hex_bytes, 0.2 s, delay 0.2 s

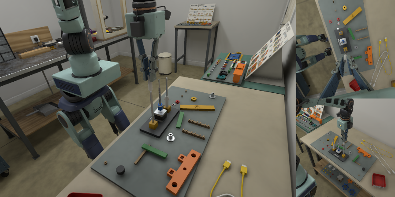R -12 222 497, 0 100 0, 84 0 -54, 13. Base. Camera 475, -4 53 84, 100 7 0

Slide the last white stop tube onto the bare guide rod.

8008008308008007F2FFF800800800
